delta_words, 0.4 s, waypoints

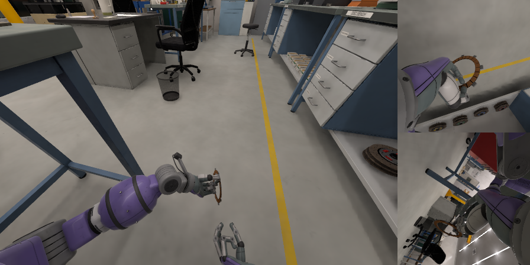R 98 564 96, -7 1 100, -100 -4 -7, 22, tips 15 28 124, 24 65 126, 7 66 125, -10 40 66. L 86 502 238, 98 7 19, 7 -100 1, 2, tips 17 -34 107, 19 -57 108, 7 -44 64, -10 -42 57. Base. Head 14 45. Camera 894, 0 70 71, 100 0 0

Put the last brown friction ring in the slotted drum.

R left 14 up 6 away 64 tipaway 2 ccw 1 tipleft 1 close 1t500501500i500499500m500500500r500500500 L right 0 close 2t500495498i500504498m500500500r500500500 B500500500
